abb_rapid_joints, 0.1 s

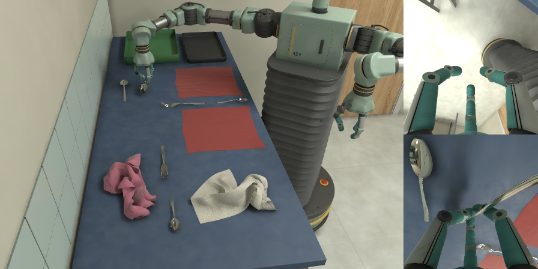R joints 65 89 -69 74 -122 104 18, 339 -683 50, 0 0 -100, -41 91 0, 2, tips 0 -1 143, 11 7 147, -12 6 147. L joints 110 50 -103 112 -111 106 -64, 451 252 150, 0 0 -100, 0 -100 0, 40, tips 0 28 146, 24 -14 147, -24 -14 147. Torso joints 337. Base. Camera 1554 257 874, -70 -37 -61, -47 88 0
T_ROB_R: MoveAbsJ [65.0,89.1,-68.8,74.3,-121.9,104.1,18.3], vmax, fine, tool0;
T_ROB_R: g_MoveTo 2.0;
T_ROB_R: Set_thumb [0.0,-1.4,142.8];
T_ROB_R: Set_index [10.6,6.7,147.2];
T_ROB_R: Set_middle [-11.5,6.1,147.1];
T_ROB_L: MoveAbsJ [110.1,50.3,-103.2,111.9,-111.0,106.1,-63.7], vmax, fine, tool0;
T_ROB_L: g_MoveTo 39.7;
T_ROB_L: Set_thumb [0.0,28.0,146.4];
T_ROB_L: Set_index [24.1,-13.9,146.8];
T_ROB_L: Set_middle [-24.1,-13.9,146.8];
Set_torso [336.8];
Set_base [0.0,0.0,0.0];

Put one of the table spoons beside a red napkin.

T_ROB_R: MoveAbsJ [65.2,89.2,-68.6,75.2,-122.3,104.7,18.8], vmax, fine, tool0;
T_ROB_R: g_MoveTo 0.1;
T_ROB_R: Set_thumb [0.0,-1.2,142.9];
T_ROB_R: Set_index [9.5,5.9,146.8];
T_ROB_R: Set_middle [-10.2,5.9,146.6];
T_ROB_L: g_MoveTo 40.6;
T_ROB_L: Set_thumb [0.0,28.8,146.7];
T_ROB_L: Set_index [24.5,-14.3,147.0];
T_ROB_L: Set_middle [-24.5,-14.3,147.0];
